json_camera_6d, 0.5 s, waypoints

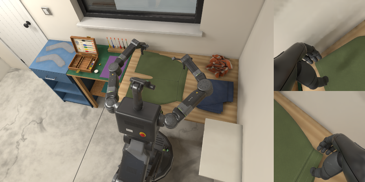R 430 -231 1701, 15 53 83, 29 -83 48, 50, tips 15 14 125, 21 79 125, 4 79 125, -12 81 122, -28 82 110. L 68 -392 1871, 15 54 83, -34 82 -47, 50, tips 15 -14 124, 21 -79 125, 4 -79 125, -12 -80 122, -28 -82 109. Base. Camera 1401, -15 -53 -83
{"right": {"position": [0.430, -0.231, 1.701], "rotation": [-0.945, -0.174, 0.277, 0.292, -0.829, 0.476], "gripper": 0.050, "thumb": [0.015, 0.014, 0.125], "index": [0.021, 0.079, 0.125], "middle": [0.004, 0.079, 0.125], "ring": [-0.012, 0.081, 0.122], "little": [-0.028, 0.082, 0.110]}, "left": {"position": [0.068, -0.392, 1.871], "rotation": [0.927, 0.212, -0.309, -0.342, 0.816, -0.466], "gripper": 0.050, "thumb": [0.015, -0.014, 0.124], "index": [0.021, -0.079, 0.125], "middle": [0.004, -0.079, 0.125], "ring": [-0.012, -0.080, 0.122], "little": [-0.028, -0.082, 0.109]}, "base": [0.000, 0.000, 0.000]}

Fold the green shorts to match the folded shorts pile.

{"right": {"position": [0.434, -0.217, 1.724], "rotation": [-0.945, -0.174, 0.276, 0.292, -0.830, 0.476], "gripper": 0.050, "thumb": [0.014, 0.014, 0.125], "index": [0.021, 0.079, 0.125], "middle": [0.004, 0.079, 0.125], "ring": [-0.012, 0.081, 0.122], "little": [-0.028, 0.083, 0.110]}, "left": {"position": [0.074, -0.382, 1.897], "rotation": [0.927, 0.213, -0.308, -0.341, 0.817, -0.464], "gripper": 0.050, "thumb": [0.015, -0.014, 0.124], "index": [0.021, -0.079, 0.125], "middle": [0.004, -0.079, 0.125], "ring": [-0.012, -0.080, 0.122], "little": [-0.028, -0.083, 0.110]}, "base": [0.000, 0.000, 0.000]}
